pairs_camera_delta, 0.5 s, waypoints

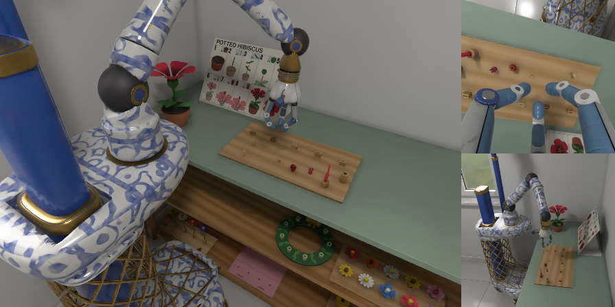R 154 -90 921, -7 82 57, -65 -47 59, 25, tips 0 -20 146, 18 11 147, -17 10 147. Camera 669, 0 -79 -61

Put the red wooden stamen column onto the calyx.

position x=+150 y=+109 z=-42 rotation rx=+1.5 ry=+27.2 rz=+15.3 grip=+1 thumb thumb_x=+0 thumb_y=+0 thumb_z=+0 index index_x=+0 index_y=+0 index_z=+0 middle middle_x=+0 middle_y=+0 middle_z=+0
